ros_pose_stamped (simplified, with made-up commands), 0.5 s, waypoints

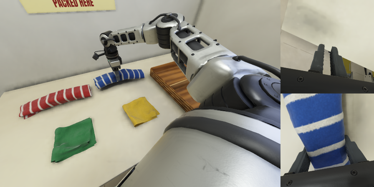R 566 -284 55, 0 0 -100, 96 -29 0, 60. L 329 315 132, -1 0 -100, -3 -100 0, 14. Base. Head -43 46. Camera 99 -55 402, 51 -48 -72, -68 -73 0
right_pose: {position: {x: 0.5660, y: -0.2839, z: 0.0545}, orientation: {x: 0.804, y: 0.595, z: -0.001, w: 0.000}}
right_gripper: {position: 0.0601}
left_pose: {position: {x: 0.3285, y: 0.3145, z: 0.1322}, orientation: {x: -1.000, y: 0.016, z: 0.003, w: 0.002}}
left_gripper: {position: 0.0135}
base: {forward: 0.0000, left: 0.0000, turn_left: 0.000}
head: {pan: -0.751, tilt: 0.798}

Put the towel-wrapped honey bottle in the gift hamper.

right_pose: {position: {x: 0.5660, y: -0.2839, z: 0.0905}, orientation: {x: 0.804, y: 0.595, z: -0.002, w: 0.001}}
right_gripper: {position: 0.0505}
left_pose: {position: {x: 0.3282, y: 0.3147, z: 0.1323}, orientation: {x: -1.000, y: 0.016, z: -0.001, w: 0.002}}
base: {forward: -0.0003, left: 0.0001, turn_left: 0.000}
head: {pan: -0.750, tilt: 0.798}
